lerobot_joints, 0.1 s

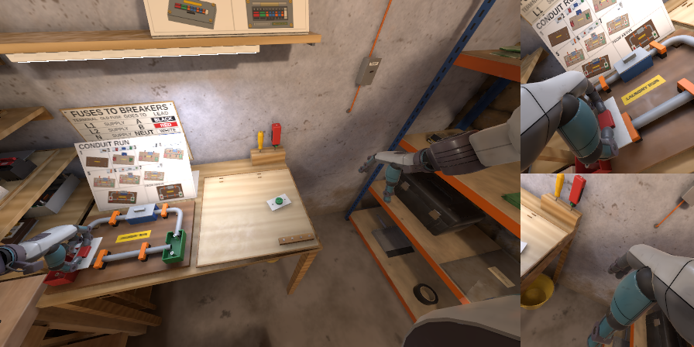R joints -3 130 -25 128 22 -16 104, 500 -480 1061, 0 0 -100, 100 0 0, 119, tips 21 -14 152, 30 130 154, 6 130 155. L joints 33 105 -61 126 31 -26 71, 432 530 944, 0 0 -100, -100 -5 0, 17, tips 24 -32 133, 26 -83 135, 9 -56 79. Torso joints 547. Base. Head -8 45. Camera 138 -11 1529, 70 -10 -71, -14 -99 0
{"right_j1.pos": -2.9, "right_j2.pos": 129.6, "right_j3.pos": -24.8, "right_j4.pos": 127.9, "right_j5.pos": 22.2, "right_j6.pos": -15.6, "right_j7.pos": 104.2, "right_grip.pos": 100, "right_thumb_x.pos": 21.3, "right_thumb_y.pos": -13.6, "right_thumb_z.pos": 151.9, "right_index_x.pos": 30.0, "right_index_y.pos": 129.6, "right_index_z.pos": 153.6, "right_middle_x.pos": 5.7, "right_middle_y.pos": 130.3, "right_middle_z.pos": 154.5, "left_j1.pos": 33.1, "left_j2.pos": 104.9, "left_j3.pos": -60.7, "left_j4.pos": 125.7, "left_j5.pos": 30.7, "left_j6.pos": -26.0, "left_j7.pos": 71.2, "left_grip.pos": 14, "left_thumb_x.pos": 24.2, "left_thumb_y.pos": -32.5, "left_thumb_z.pos": 133.1, "left_index_x.pos": 25.6, "left_index_y.pos": -83.1, "left_index_z.pos": 135.0, "left_middle_x.pos": 8.6, "left_middle_y.pos": -55.7, "left_middle_z.pos": 79.1, "t1.pos": 546.7, "forward.pos": 0.0, "left.pos": 0.0, "turn_left.pos": 0.0, "pan.pos": -7.8, "tilt.pos": 44.9}

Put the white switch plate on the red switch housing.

{"right_j1.pos": -3.1, "right_j2.pos": 129.6, "right_j3.pos": -24.7, "right_j4.pos": 127.8, "right_j5.pos": 22.2, "right_j6.pos": -15.7, "right_j7.pos": 104.2, "right_grip.pos": 100, "right_thumb_x.pos": 21.2, "right_thumb_y.pos": -13.5, "right_thumb_z.pos": 151.9, "right_index_x.pos": 30.0, "right_index_y.pos": 129.5, "right_index_z.pos": 153.6, "right_middle_x.pos": 5.7, "right_middle_y.pos": 130.2, "right_middle_z.pos": 154.5, "left_j1.pos": 31.8, "left_j2.pos": 108.0, "left_j3.pos": -62.6, "left_j4.pos": 121.0, "left_j5.pos": 31.9, "left_j6.pos": -18.2, "left_j7.pos": 70.0, "left_grip.pos": 1, "left_thumb_x.pos": 25.3, "left_thumb_y.pos": -45.0, "left_thumb_z.pos": 128.5, "left_index_x.pos": 27.7, "left_index_y.pos": -70.3, "left_index_z.pos": 130.1, "left_middle_x.pos": 8.7, "left_middle_y.pos": -55.8, "left_middle_z.pos": 79.1, "t1.pos": 546.8, "forward.pos": -0.1, "left.pos": 0.2, "turn_left.pos": 0.0, "pan.pos": -7.8, "tilt.pos": 44.9}
